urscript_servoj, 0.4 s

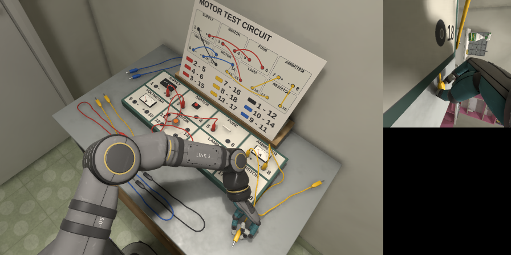R joints -38 74 -55 87 8 65 57, 420 -132 11, -65 -14 -74, 21 -98 1, 3, tips 13 27 104, 13 50 106, 6 36 62. Torso joints 541. Base. Camera 220 -93 744, 42 33 -84, 67 -74 4
servoj([-0.6627, 1.2953, -0.9609, 1.5165, 0.1347, 1.1417, 0.9994])
rq_move(244)
set_thumb([0.013, 0.027, 0.104])
set_index([0.013, 0.050, 0.106])
set_middle([0.006, 0.036, 0.062])
set_torso([0.541])
set_base([0.000, 0.000, 0.0000])

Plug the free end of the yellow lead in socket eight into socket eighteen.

servoj([-0.6757, 1.2563, -0.9765, 1.5454, 0.1298, 1.1373, 0.9846])
rq_move(255)
set_thumb([0.015, 0.043, 0.099])
set_index([0.016, 0.032, 0.099])
set_middle([0.006, 0.036, 0.059])
set_base([0.000, 0.000, 0.0001])
